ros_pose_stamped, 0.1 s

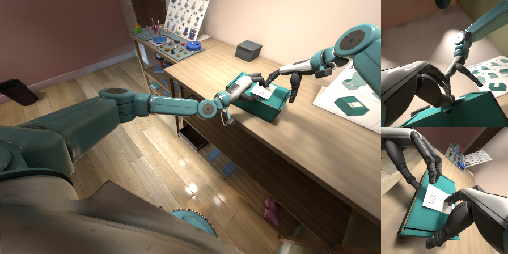R 706 -128 898, -4 -6 -100, 63 77 -7, 96, tips 15 -12 123, 21 106 124, 4 107 125. L 650 -49 920, 60 -70 -39, -48 8 -88, 33, tips 15 -23 125, 21 -71 125, 4 -71 125. Base. Camera 187 29 1230, 54 24 -81, 40 -92 0
right_pose: {position: {x: 0.7064, y: -0.1276, z: 0.8985}, orientation: {x: -0.335, y: -0.942, z: 0.034, w: 0.009}}
right_gripper: {position: 0.0960}
right_thumb: {thumb_x: 0.0150, thumb_y: -0.0122, thumb_z: 0.1228}
right_index: {index_x: 0.0209, index_y: 0.1058, index_z: 0.1241}
right_middle: {middle_x: 0.0042, middle_y: 0.1067, middle_z: 0.1252}
left_pose: {position: {x: 0.6500, y: -0.0491, z: 0.9195}, orientation: {x: -0.408, y: 0.726, z: -0.544, w: 0.106}}
left_gripper: {position: 0.0329}
left_thumb: {thumb_x: 0.0148, thumb_y: -0.0230, thumb_z: 0.1247}
left_index: {index_x: 0.0213, index_y: -0.0709, index_z: 0.1254}
left_middle: {middle_x: 0.0042, middle_y: -0.0709, middle_z: 0.1253}
base: {forward: 0.0000, left: 0.0000, turn_left: 0.000}

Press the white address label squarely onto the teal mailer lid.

right_pose: {position: {x: 0.7032, y: -0.1292, z: 0.9035}, orientation: {x: -0.338, y: -0.940, z: 0.048, w: 0.018}}
right_gripper: {position: 0.0958}
right_thumb: {thumb_x: 0.0154, thumb_y: -0.0115, thumb_z: 0.1231}
right_index: {index_x: 0.0208, index_y: 0.1063, index_z: 0.1239}
right_middle: {middle_x: 0.0029, middle_y: 0.1077, middle_z: 0.1260}
left_pose: {position: {x: 0.6492, y: -0.0129, z: 0.9324}, orientation: {x: -0.394, y: 0.756, z: -0.510, w: 0.116}}
left_gripper: {position: 0.0447}
left_thumb: {thumb_x: 0.0149, thumb_y: -0.0172, thumb_z: 0.1246}
left_index: {index_x: 0.0212, index_y: -0.0772, index_z: 0.1253}
left_middle: {middle_x: 0.0043, middle_y: -0.0772, middle_z: 0.1253}
base: {forward: 0.0001, left: 0.0002, turn_left: 0.000}
